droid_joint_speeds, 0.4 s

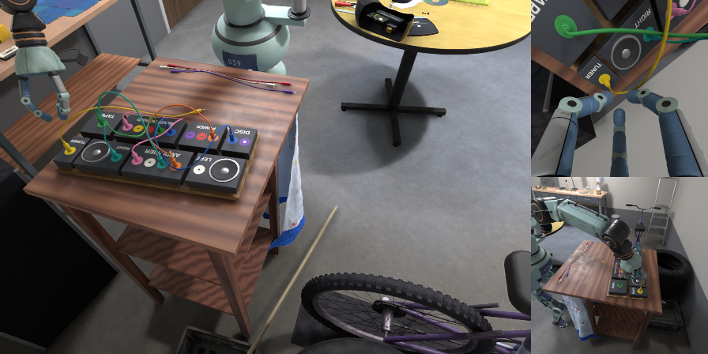R joints 23 51 39 26 63 -52, 716 -210 1014, 44 19 -88, 82 32 47, 23, tips 0 -19 147, 18 10 147, -17 9 147. Torso joints 245. Base. Camera 1146 456 1478, -60 -21 -77, -27 96 -5

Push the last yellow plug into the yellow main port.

[0.00, -0.04, 0.01, -0.02, 0.02, 0.02, 0.85, 0.000, 0.000, 0.000, -0.003, -0.002, -0.002, 0.000, 0.000, 0.000, 0.000, 0.000, 0.000, 0.000]
